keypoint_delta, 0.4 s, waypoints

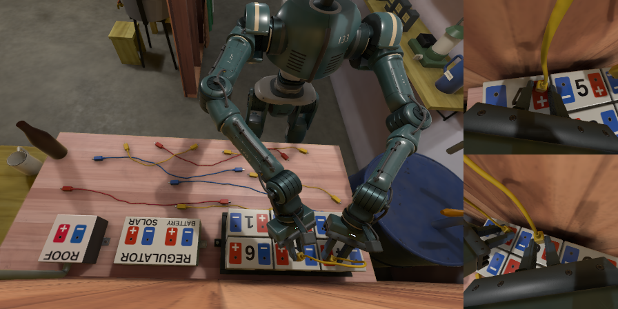R 205 589 49, 31 76 -56, -87 -1 -49, 16. L 327 650 41, -23 78 -59, -93 0 36, 30. Base. Camera 836, 5 87 49, 100 -6 0

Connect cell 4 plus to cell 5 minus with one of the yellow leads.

R504502500487499492515500508 L513467521 B500500500
